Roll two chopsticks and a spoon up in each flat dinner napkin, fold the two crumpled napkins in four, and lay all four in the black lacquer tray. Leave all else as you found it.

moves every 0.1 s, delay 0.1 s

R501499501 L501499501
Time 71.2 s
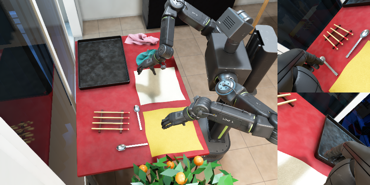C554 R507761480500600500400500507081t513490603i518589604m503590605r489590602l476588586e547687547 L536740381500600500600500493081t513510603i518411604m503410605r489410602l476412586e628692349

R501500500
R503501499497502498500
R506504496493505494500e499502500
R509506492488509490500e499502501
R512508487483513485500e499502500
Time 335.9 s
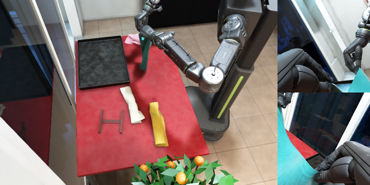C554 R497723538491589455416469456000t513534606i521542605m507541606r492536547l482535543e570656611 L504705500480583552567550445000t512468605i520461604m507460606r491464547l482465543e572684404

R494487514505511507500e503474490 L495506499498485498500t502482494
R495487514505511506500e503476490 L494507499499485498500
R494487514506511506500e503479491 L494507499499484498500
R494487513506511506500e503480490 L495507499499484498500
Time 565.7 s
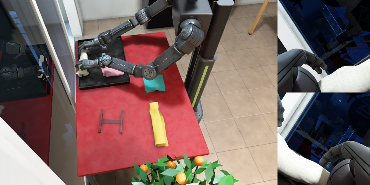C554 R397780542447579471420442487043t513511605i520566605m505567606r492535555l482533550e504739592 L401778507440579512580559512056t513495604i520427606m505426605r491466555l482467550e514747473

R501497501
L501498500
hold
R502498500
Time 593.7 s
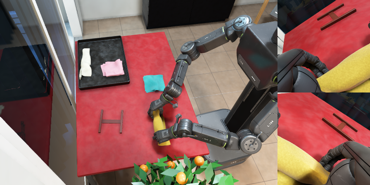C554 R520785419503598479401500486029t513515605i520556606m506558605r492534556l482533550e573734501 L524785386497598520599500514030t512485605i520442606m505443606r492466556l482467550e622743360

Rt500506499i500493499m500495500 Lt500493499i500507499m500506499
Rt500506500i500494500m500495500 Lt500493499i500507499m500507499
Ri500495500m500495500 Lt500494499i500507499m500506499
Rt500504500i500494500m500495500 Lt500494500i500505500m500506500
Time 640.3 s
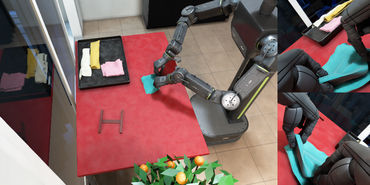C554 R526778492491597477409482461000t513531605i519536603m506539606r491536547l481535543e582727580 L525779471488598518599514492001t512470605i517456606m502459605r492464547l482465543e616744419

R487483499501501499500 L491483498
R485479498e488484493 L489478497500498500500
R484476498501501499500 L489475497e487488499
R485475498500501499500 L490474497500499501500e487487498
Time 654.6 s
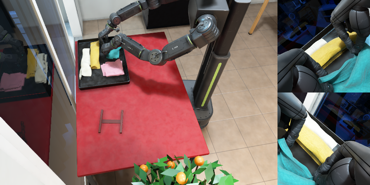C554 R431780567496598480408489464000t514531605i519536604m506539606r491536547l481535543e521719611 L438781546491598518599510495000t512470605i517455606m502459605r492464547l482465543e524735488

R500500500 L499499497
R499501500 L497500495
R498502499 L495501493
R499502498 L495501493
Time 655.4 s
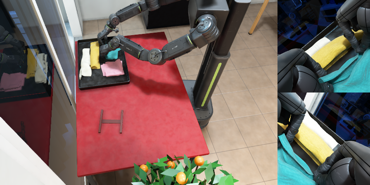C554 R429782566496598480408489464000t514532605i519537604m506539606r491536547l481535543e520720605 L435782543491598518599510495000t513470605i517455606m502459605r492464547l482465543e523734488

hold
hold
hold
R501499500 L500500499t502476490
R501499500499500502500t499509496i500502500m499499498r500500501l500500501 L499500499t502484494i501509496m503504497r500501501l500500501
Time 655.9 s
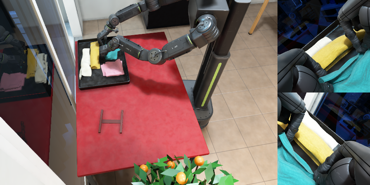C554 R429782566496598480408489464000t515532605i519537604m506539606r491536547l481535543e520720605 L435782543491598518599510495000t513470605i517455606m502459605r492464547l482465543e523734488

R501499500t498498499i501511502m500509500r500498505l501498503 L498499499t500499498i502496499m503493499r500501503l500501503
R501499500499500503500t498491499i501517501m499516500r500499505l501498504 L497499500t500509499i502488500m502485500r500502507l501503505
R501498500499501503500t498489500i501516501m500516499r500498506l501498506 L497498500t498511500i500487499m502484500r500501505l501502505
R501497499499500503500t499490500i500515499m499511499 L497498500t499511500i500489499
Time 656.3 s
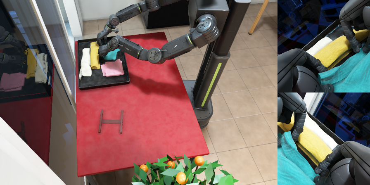C554 R429782566494598479408486464014t513526604i520551606m506554605r491534552l482533547e521720605 L433782543491598518599510495018t513476604i520445606m505445605r492466552l482467547e522733490

R501496499499500503500t499496500i500507499m499504500 L497497500500500501500t499505500i500496499m501496500r500500502l500500502
R501495499499500503500t500499500i500502499m499500500r500500502 L497496500500500502500t500501500
R501494499499500503500i500499500 L497495500500500503500r500500502l500500501
R501492499499500503500m500499500 L497493500500500503500
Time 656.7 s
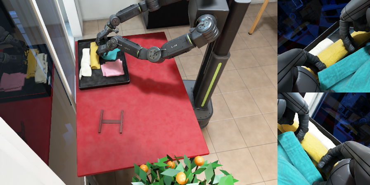C554 R428781566490597478408483464023t513521604i520557605m505557605r491534555l482533550e521721607 L432781543489598518599512495027t512480604i520441605m506441605r492466554l482467549e522732490

R501490499499500503500 L496491500500500503500
R501488499499500503500 L496489500500500503500
R502486499499500503500 L498487500500500503500
R503483501499500503500e500492514 L501484499500500503500e498497493
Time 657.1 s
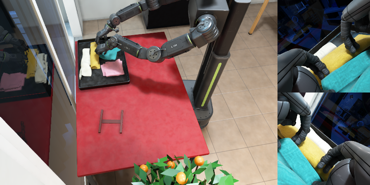C554 R427778566487596477409479464023t513521604i520557605m505557605r491534556l482533550e521720610 L430778543486597518599515495026t513480604i520441605m506441605r492466555l482467550e521731490

R507479503 L506481499e499498488
R512475506499500502500 L511479499
R520472510 L519477499
R526472514499500501500 L526478499
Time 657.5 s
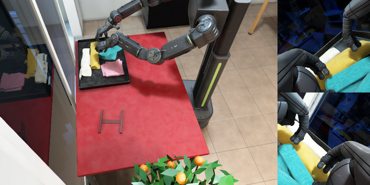C554 R430770567484596476409476465023t513521604i520557605m505557605r491534556l482533550e523716620 L433772543484597518598517495026t513480604i520441605m506441605r492466555l482467550e521732485

R529475517 L529482498
R529480517 L529487499501500500500
R524486515 L524492499
R519492511 L518495499
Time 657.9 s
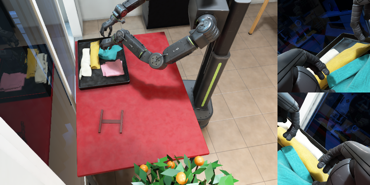C554 R439763573484596475410475465023t513521604i520557605m505557605r491534556l482533550e529714634 L442766542484597518598517495026t513480604i520441605m506441605r492466555l482467550e525735478

R511496506 L511498499
R506498502
hold
L501499500
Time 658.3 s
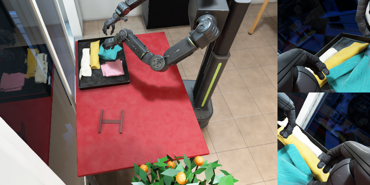C554 R442762575484596475410476465023t513521604i520557605m505557605r491534556l482533550e530713637 L444766542484597519598517495026t513480604i520441605m506441605r492466555l482467550e526736476

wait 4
R500500499
hold
hold
hold
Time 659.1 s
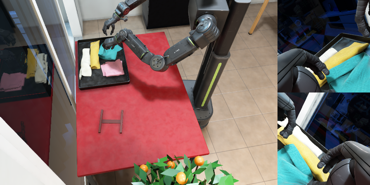C554 R441762575484596475410476465023t513521604i520557605m505557605r491534556l482533550e530713636 L444766542484597519598517495026t513480604i520441605m506441605r492466555l482467550e526736477

L499502497498499502500
L498506493497497503500
L496511490495495505500
L495515488495494506500
L494518488495495505500
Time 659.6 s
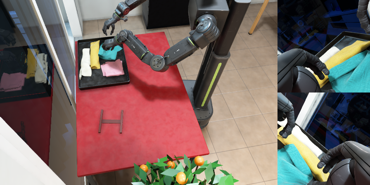C554 R441762575484596475410476465023t513521604i520557605m505557605r491534556l482533550e530713636 L443768540480597514598521498026t513480604i520441605m506441605r492466555l482467550e527737477

L494520489496496504500
L495520492497497503500
L496520494
L497518496
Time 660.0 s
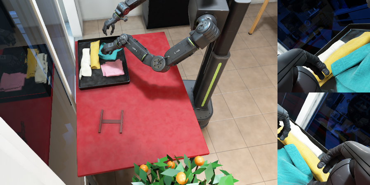C554 R441762575484596475410476465023t513521604i520557605m505557605r491534556l482533550e530713636 L440775536475596509597525502026t513480604i520441605m506441605r492466555l482467550e528739478

L498515497
L499511498
L500507499e499498502
L501504499
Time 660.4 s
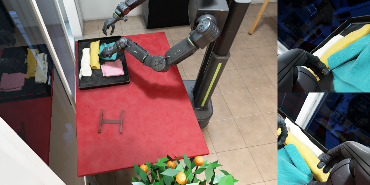C554 R441762575484596475410476465023t513521604i520557605m505557605r491534556l482533550e530713636 L439781535474596508597525502026t513480604i520441605m506441605r492466555l482467550e529740480

L501501499
hold
hold
L501501500
L501503501
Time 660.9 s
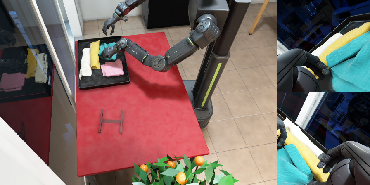C554 R441762575484596475410476465023t513521604i520557605m505557605r491534556l482533550e530713636 L439782535474596508597525502026t513480604i520441605m506441605r492466555l482467550e528740479

L501504501
L501504500
hold
L501501499
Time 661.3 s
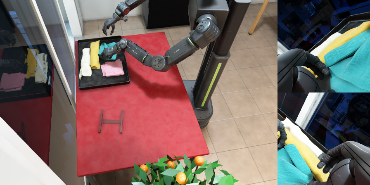C554 R441762575484596475410476465023t513521604i520557605m505557605r491534556l482533550e530713636 L439783536474596508597525502026t513480604i520441605m506441605r492466555l482467550e529740480

L502500500
L504500500
L506500501
L507500501
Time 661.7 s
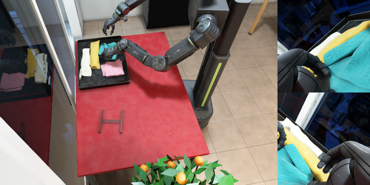C554 R441762575484596475410476465023t513521604i520557605m505557605r491534556l482533550e530713636 L440783536474596508597525502025t513479604i520441605m506441605r492466555l482467550e529740480

L508500502
L509500502
L510500502t500502500
L510500502
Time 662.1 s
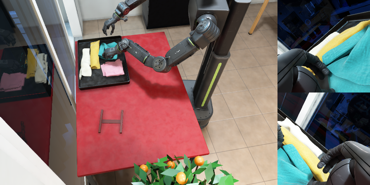C554 R441762575484596475410476465023t513521604i520557605m505557605r491534556l482533550e530713636 L443783537474596508597526502025t513478604i520441605m506441605r492466555l482467550e530742479

L509500502
L509499502t500503501
L508500502t500502500i500499500
L507500502t500496500i500502500m500502500
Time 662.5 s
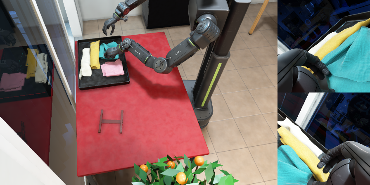C554 R441762575484596475410476465023t513521604i520557605m505557605r491534556l482533550e530713636 L446783537474596508597526502026t513479604i520441605m506441605r492466555l482467550e532743478

L505500501t501491498i500504499m499505499r500500498l500500498
Lt501490497i500505499l501500498
Lt501494499r500500498
Lt499508502i500497501m500496501r500500502l500500502
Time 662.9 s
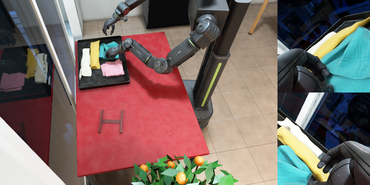C554 R441762575484596475410476465023t513521604i520557605m505557605r491534556l482533550e530713636 L447784538474596508597525502012t514470602i520445604m505446604r492466553l483467548e532743478

Lr500500502l500500502
hold
Lt500505500
Lt500505500
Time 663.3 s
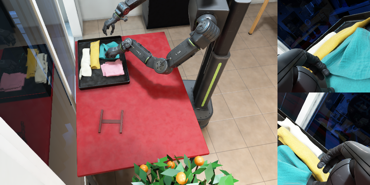C554 R441762575484596475410476465023t513521604i520557605m505557605r491534556l482533550e530713636 L447783538474596508597526502023t513477604i520442605m505441605r492466555l482467550e532743478

Lt500505501
hold
L502500500t500505501
L504500500
L506500501
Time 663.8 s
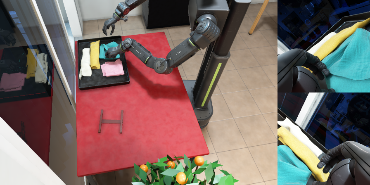C554 R441762575484596475410476465023t513521604i520557605m505557605r491534556l482533550e530713636 L447783538474596508597526502025t513479604i520442605m505441605r492466555l482467550e532743478

L508500501
L509501502
L509501502
L509501502t499504501
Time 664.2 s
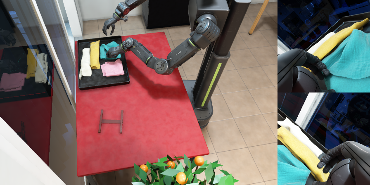C554 R441762575484596475410476465023t513521604i520557605m505557605r491534556l482533550e530713636 L449783538474596508597526502026t513480604i520442605m505441605r492466555l482467550e533744477

L508501501
Lt499504501
hold
L502498500
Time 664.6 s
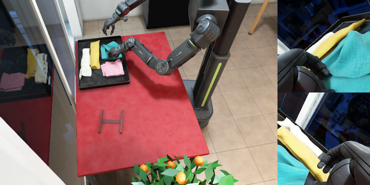C554 R442762575484596475410476465023t513521604i520557605m505557605r491534556l482533550e530713636 L451783539474596508597526502025t513479605i520442605m505441605r492466555l482467550e534745477

L501494500
L500487499
L499478498t500502500e493492496
L498470496t501498499e491489492
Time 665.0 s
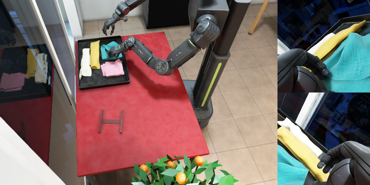C554 R441762575484596475410476465023t513521604i520557605m505557605r491534556l482533550e530713636 L451780539474596508597525502029t512483605i520442605m505441605r492466555l482467550e533744476

L497465493501501500500t501497499
L497465488503503500500
L496468483505506499500
L497475481506507499500t500499500
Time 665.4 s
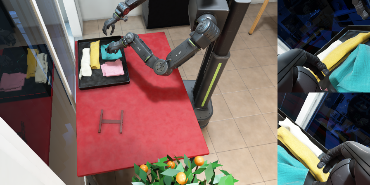C554 R441762575484596475410476465023t513521604i520557605m505557605r491534556l482533550e530713636 L450768536475596512597525500027t513481604i520442605m505441605r492466555l482467550e531740471

L498481482506506499500
L499488488504504499500
L500494494
L500498498501501500500
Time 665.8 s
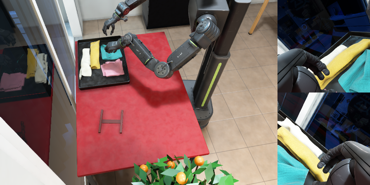C554 R441762575484596475410476465023t513521604i520557605m505557605r491534556l482533550e530713636 L449763531477596518597524496026t513480604i520442605m505441605r492466555l482467550e531738465

hold
hold
R502499500t500499500i500501500m500501500 Lt500501500i500499500m500499500
R504498504500498500500t500497500i500504500m500504500 L501500503499498499500t500503500i500497500m500498500
R506497509500496500500 L501501507499495498500
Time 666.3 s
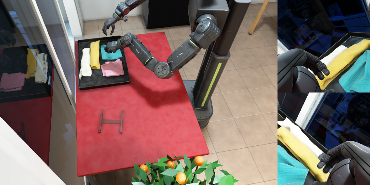C554 R442762575484596475410476465024t513521604i520557605m505557605r491534556l482533550e530713637 L449763531477596519597524496027t513480604i520441605m505441605r492466555l482467550e531738465

R509496514500493499500 L501502512498493497500
R510496516501492499500t500499500 L501503514498491496500
R512495517501491499500 L501504516498490496500
R512495517501491499500 L500505515498489496500
